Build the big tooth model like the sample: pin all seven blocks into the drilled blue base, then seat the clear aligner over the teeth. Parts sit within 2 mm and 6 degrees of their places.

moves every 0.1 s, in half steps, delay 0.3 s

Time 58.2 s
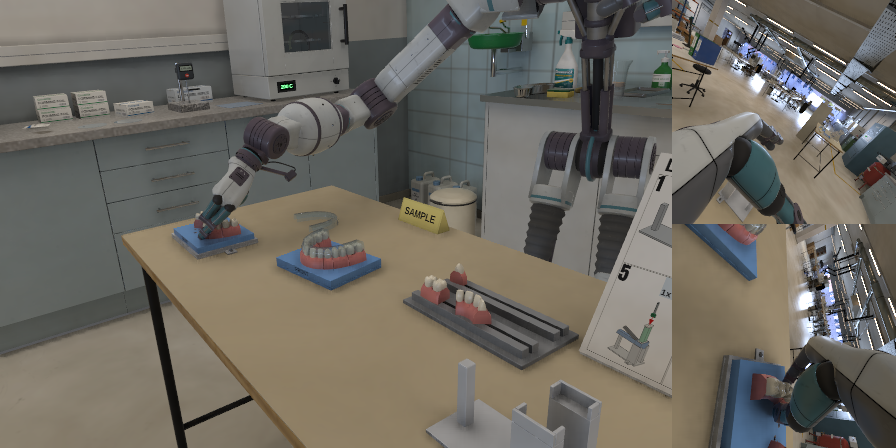C520 R422602539436576508487499401014t522535653i523583655m509556578e525552651 L582497412410539519522505597119t521513652i530370654m506370654e709562464

R500474500m500500509
R504452497t500499500i500501500m500500503
R519434491500496498500t500498500m500500503
R541430480500492498500m500500503e492484513
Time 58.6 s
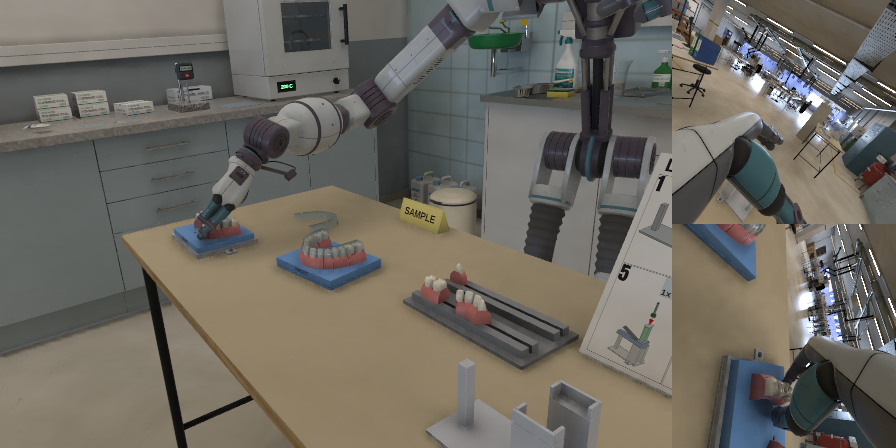C520 R422601539436576508487499401020t522530653i522586655m509554587e525552651 L582497412410539519522505597119t521513652i530370654m506370654e709562464

R571446463500490500500e501498508
R595470447502486500500t500499500e509508503
R610486439502482500500e514516496
R616496436500480500500
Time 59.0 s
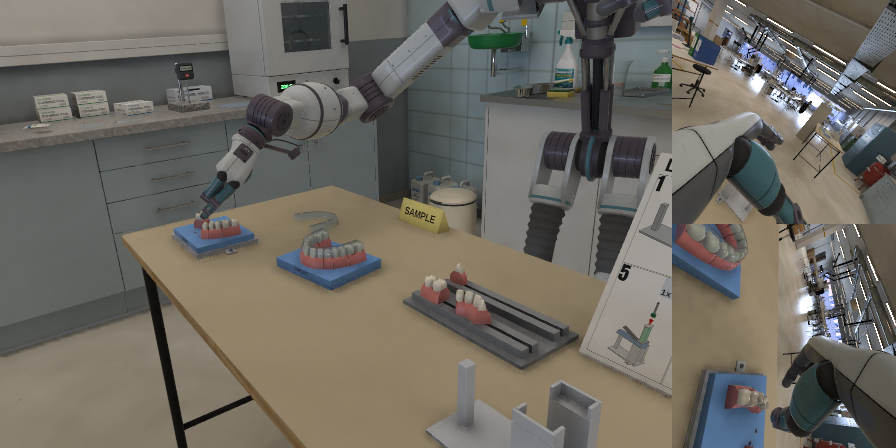C520 R428588536436576505490499400022t522529653i522588655m509554592e523548654 L582497412410539519522505597119t521513652i530370654m506370654e709562464

R620504436500480498500
R618500436500482498500
R620500436500482498500
R620502436500480500500
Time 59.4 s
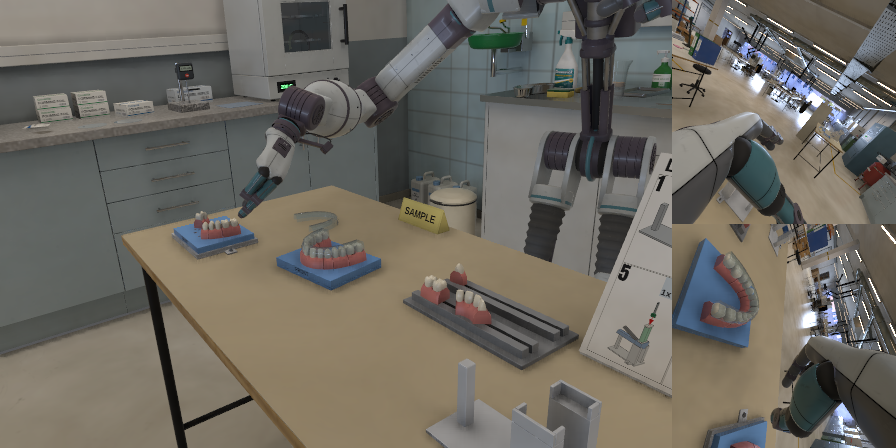C520 R452585522435576497504500400022t522528653i522588655m509554593e526551654 L582497412410539519522505597119t521513652i530370654m506370654e709562465

R618500436500480500500e517534465
R618500436500480500500e520536459
R618500436500480498500e519534455
R616496434500480498500 L500498500500500500500
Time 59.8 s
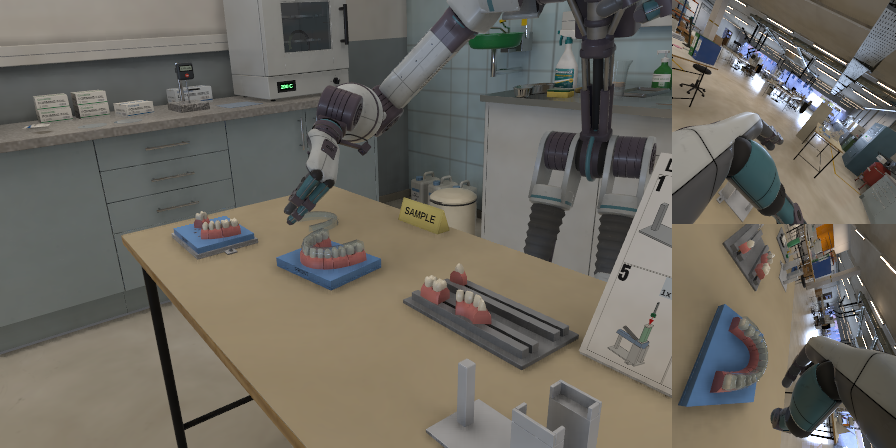C520 R478585508436576488517500402023t522528653i522588655m509554593e529557649 L582497412410539519522505597119t521513652i530370654m506370654e709562465

R618502436500480498500
R618502436500480500500
R620500436500480500500
R618500436500482500500
